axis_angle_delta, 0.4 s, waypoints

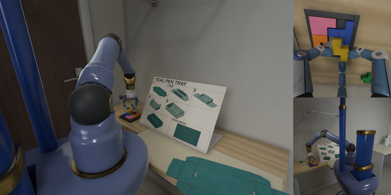R 433 446 37, 0 0 -100, 26 97 0, 31, tips 0 -31 133, 20 12 132, -14 8 131. Base. Camera -40 -386 439, 55 77 -32, 80 -59 -3

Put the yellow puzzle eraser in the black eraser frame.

position: 0.0 0.2 -0.1; rotation: -0.04 0.04 -1.00 1.1; gripper: 1.6; thumb: 0.0 0.5 -0.2; index: -0.6 -0.5 -0.4; middle: 0.4 -0.3 -0.2
